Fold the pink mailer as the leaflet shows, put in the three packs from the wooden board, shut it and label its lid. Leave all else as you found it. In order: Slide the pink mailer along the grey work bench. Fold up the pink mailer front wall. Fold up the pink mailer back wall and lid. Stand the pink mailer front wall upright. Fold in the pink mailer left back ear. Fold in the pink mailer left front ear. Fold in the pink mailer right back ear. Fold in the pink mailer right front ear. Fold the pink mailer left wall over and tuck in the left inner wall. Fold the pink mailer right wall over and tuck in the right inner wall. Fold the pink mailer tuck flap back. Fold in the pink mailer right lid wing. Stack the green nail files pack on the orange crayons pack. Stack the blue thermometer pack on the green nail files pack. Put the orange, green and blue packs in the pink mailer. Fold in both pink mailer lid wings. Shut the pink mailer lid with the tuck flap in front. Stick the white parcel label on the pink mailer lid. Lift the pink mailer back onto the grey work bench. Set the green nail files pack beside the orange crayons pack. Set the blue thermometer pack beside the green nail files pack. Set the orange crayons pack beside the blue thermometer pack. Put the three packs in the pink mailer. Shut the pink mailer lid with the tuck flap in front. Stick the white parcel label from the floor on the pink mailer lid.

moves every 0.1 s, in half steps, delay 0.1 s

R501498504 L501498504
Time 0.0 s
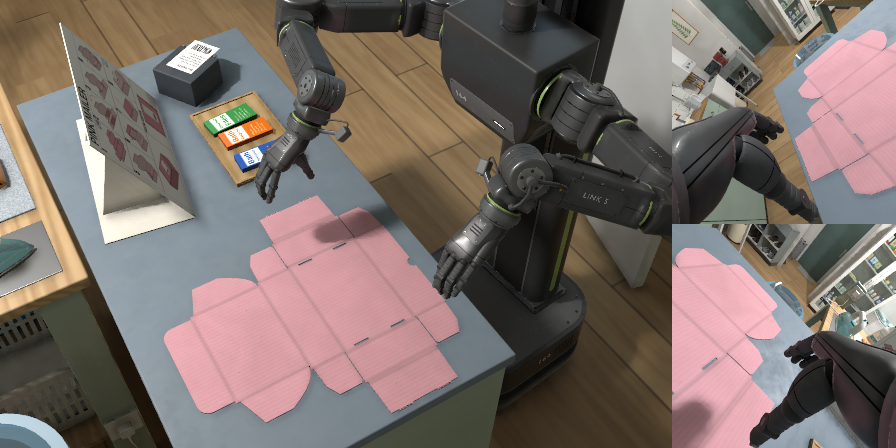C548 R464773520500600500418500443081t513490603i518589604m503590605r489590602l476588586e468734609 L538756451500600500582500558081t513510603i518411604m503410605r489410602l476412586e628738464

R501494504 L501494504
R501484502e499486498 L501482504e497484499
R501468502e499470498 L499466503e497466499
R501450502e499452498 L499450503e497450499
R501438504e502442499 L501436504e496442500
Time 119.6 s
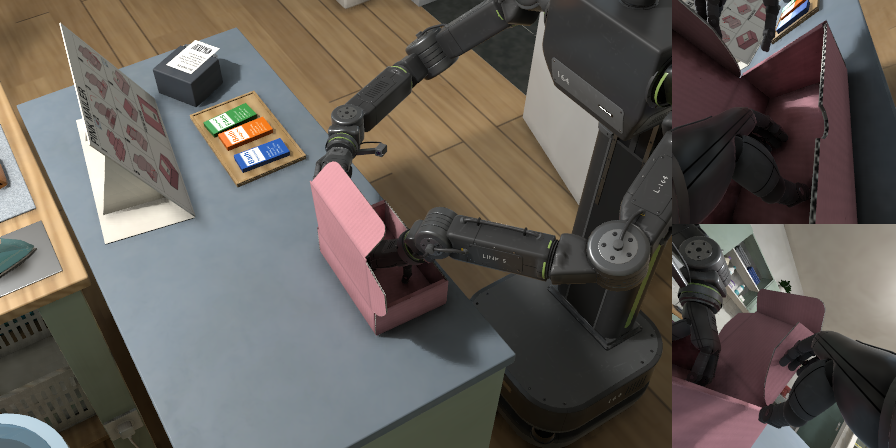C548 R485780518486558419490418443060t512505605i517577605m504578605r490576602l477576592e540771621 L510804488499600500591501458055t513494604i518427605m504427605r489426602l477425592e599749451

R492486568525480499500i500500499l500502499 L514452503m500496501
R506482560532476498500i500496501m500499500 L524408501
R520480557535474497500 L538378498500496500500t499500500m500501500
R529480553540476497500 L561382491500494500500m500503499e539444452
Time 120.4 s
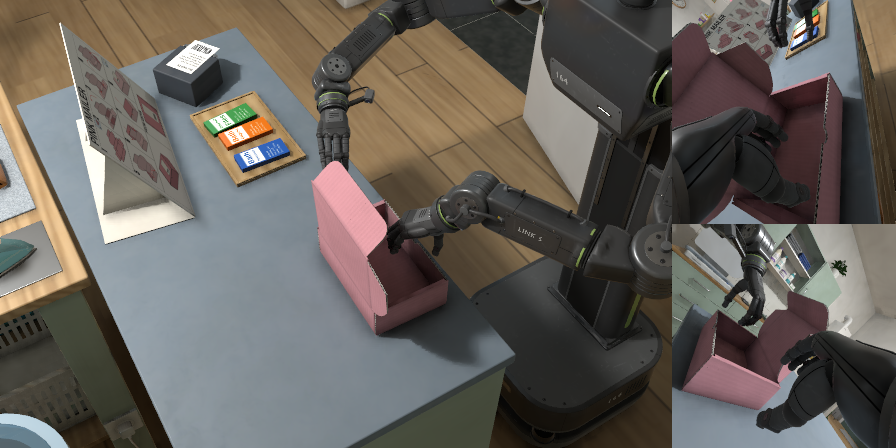C548 R492777537502586449504449414060t512503605i517576606m504576605r489577602l477575592e532746638 L528779484499600500593501464056t513495605i518427605m504426605r489426602l477425592e615737437

R567494528546500502500 L633486455501490497500
R568494525546500502500e492444518 L633494457499490498500
R568496525546500502500 L633496455499492498500
R568496525546502502500 L633496455499492498500
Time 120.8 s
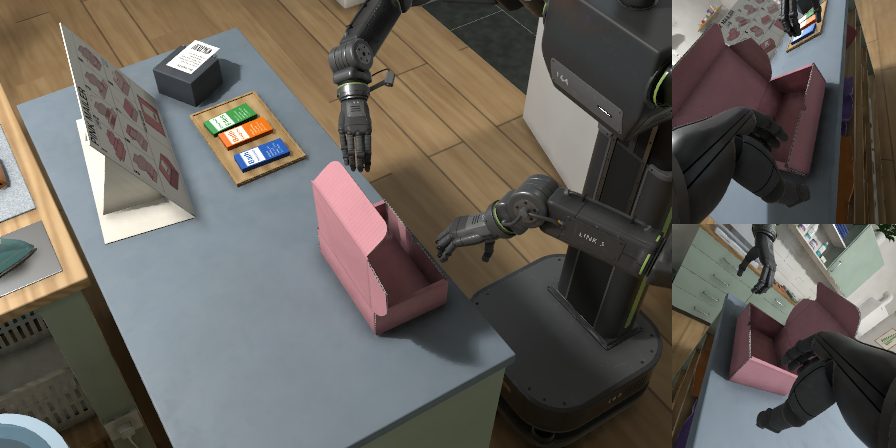C548 R503777542502597474504474403060t512503605i517576606m504576605r489577602l477575592e531736642 L550777476499600500595501470055t513495605i518427605m503427605r489426602l477425592e637734431

R570498526546506502500 L633496455501492497500
R569498529539514500500 L610498464501492497500
R564498531528528500500 L569498479
R557498531516538498500
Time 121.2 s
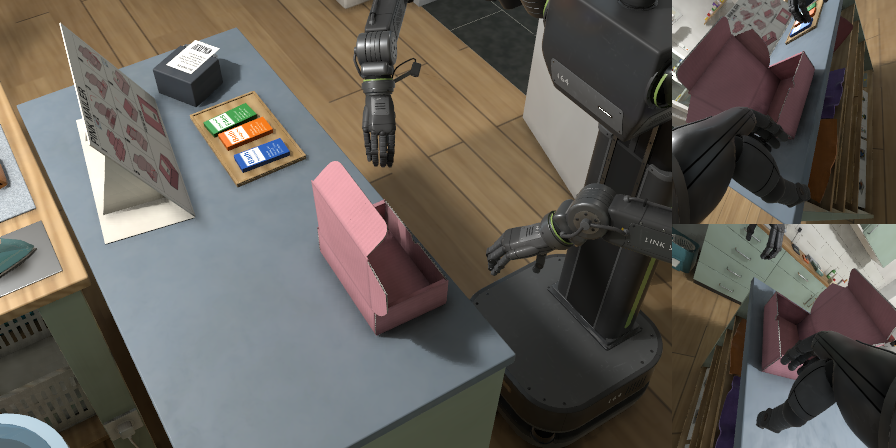C548 R514776547500600497497497400060t512503605i517576606m504576605r489577602l477575592e531732644 L568777469499600500597501474055t513495605i518427605m503427605r489426602l477425592e658728431

R552500529508544499500
R541500523502536499500
R527498515500522500500
hold
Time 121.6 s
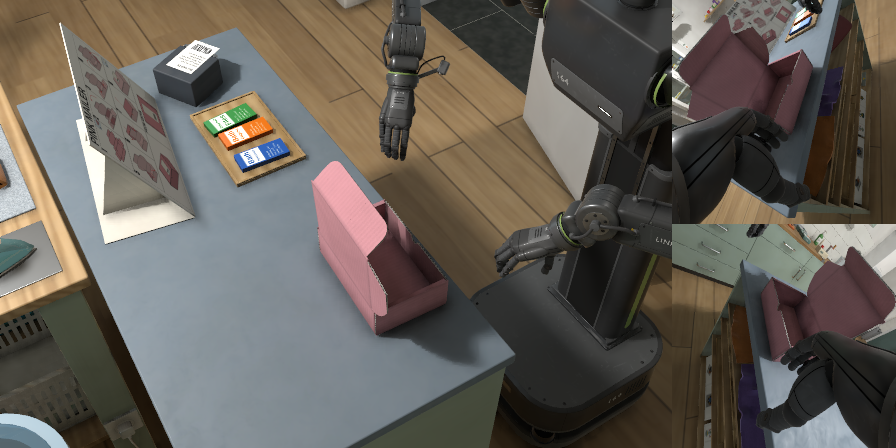C548 R521776551500600500477500403060t512503605i517576606m504576605r489577602l477575592e534731648 L569777469500600500597500474055t513495605i518427605m503427605r489426602l477425592e659728431

hold
hold
hold
hold
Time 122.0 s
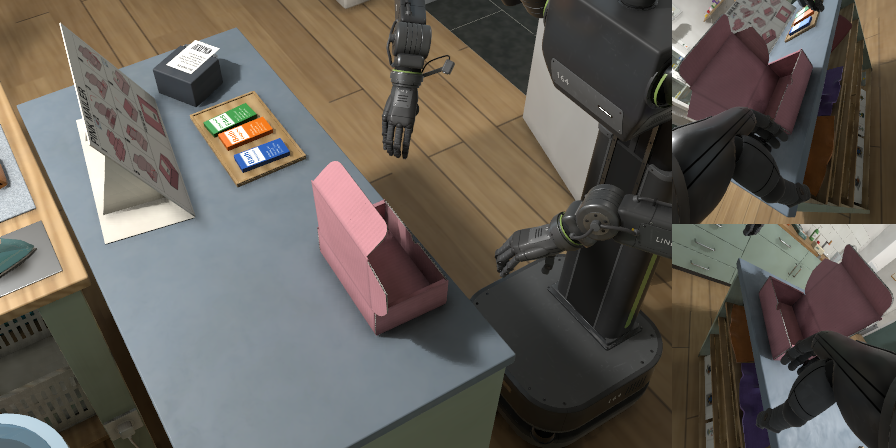C548 R522776552500600500474500403060t512503605i517576606m504576605r489577602l477575592e534730649 L569777469500600500597500474055t513495605i518427605m503427605r489426602l477425592e659728431

hold
R503500501
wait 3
Rt500497500i501504500m500502500r500494499l500502500
Rt500492500i502508500m501506501r501473491l501487501
Rt500488499i502509499m501511500r502459472l505464491
Rt500490499i502509499m502511500r502467459l506458470
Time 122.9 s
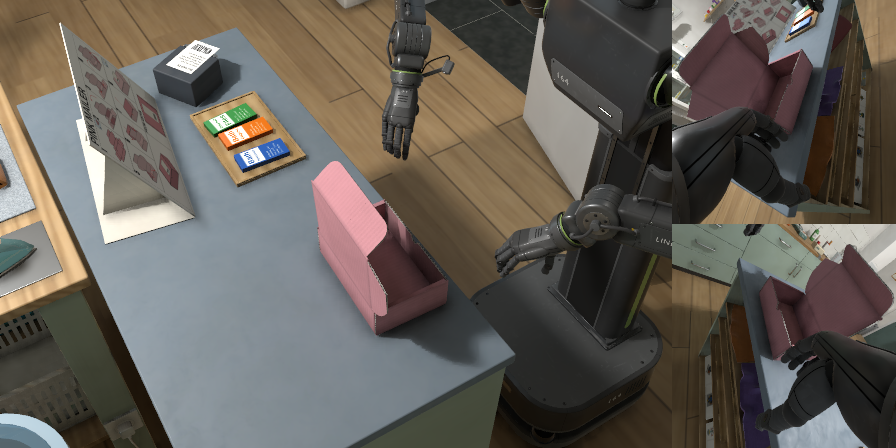C548 R522776552500600500475500403071t512497605i519582606m504580606r490558597l478566593e534730649 L569777469500600500597500474055t513495605i518427605m503427605r489426602l477425592e659728431

Rr502485467l503474460
Rl501493472
Rl499502486
Rr500500498l500502496
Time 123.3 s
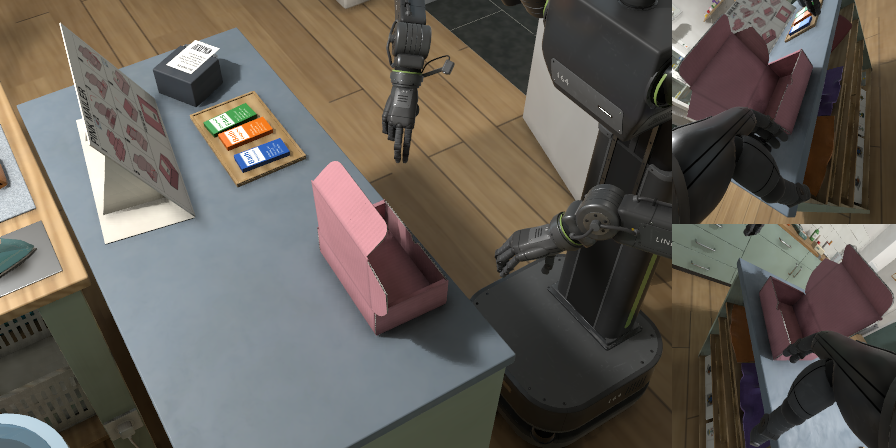C548 R522776552500600500475500403081t512490603i520589604m506589606r492534560l482531555e534730649 L569777469500600500597500474055t513495605i518427605m503427605r489426602l477425592e659728431

Rr500500497l500501497
hold
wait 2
B500499501
B500493508
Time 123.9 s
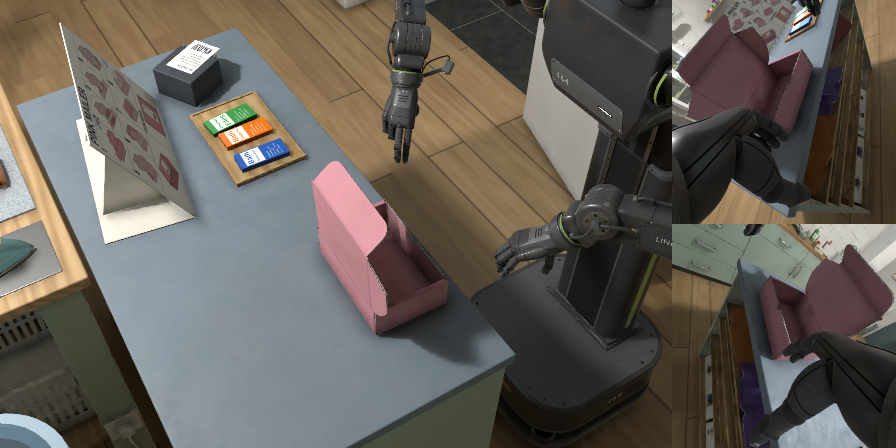C548 R522776552500600500475500403081t512490603i520589604m506589606r492534556l482533550e534730649 L569777469500600500597500474055t513495605i518427605m503427605r489426602l477425592e659728431

B501482521
R500500506 L500498504 B503470534
B504459546
B505450556
